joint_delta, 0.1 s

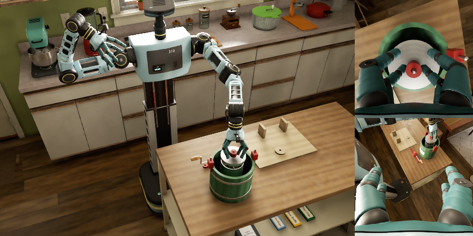R joints 24 84 47 119 -37 102 -92, 258 -264 648, 33 67 -67, 89 -46 -2, 112, tips 19 -66 131, 19 66 131, -19 66 131, -19 -66 131. L joints 75 14 -64 45 -118 76 -83, 687 146 261, 29 -10 -95, -32 -95 0, 47, tips 19 32 131, 19 -31 131, -19 -21 133, -19 21 133. Torso joints 895. Base. Camera 1576 -402 1338, -73 23 -64, 32 95 -3

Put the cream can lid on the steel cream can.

R500499500500500500500500 L480493493485495471496501t500500500i500499500m500508498r500491498
